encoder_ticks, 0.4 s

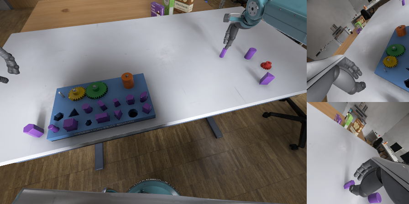R joints 104 27 -97 44 74 -55 37, 759 -311 75, 0 0 -100, 97 -23 0, 26, tips 15 26 124, 21 67 125, 4 67 125. L joints 97 101 -71 122 88 -66 18, 435 437 159, 0 0 -100, -99 11 0, 20, tips 15 -29 124, 21 -64 125, 4 -65 126. Torso joints 207. Camera 182 4 427, 55 3 -83, 5 -100 0
3228,2358,948,2549,2888,1419,2468,26,15,26,124,21,67,125,4,67,125,3153,3193,1244,3439,3047,1301,2249,20,15,-29,124,21,-64,125,4,-65,126,207

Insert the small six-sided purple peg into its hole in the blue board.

3222,2351,947,2534,2884,1425,2469,26,15,27,125,21,67,125,4,68,125,3153,3193,1244,3439,3047,1302,2249,20,15,-30,124,21,-64,125,4,-65,126,207
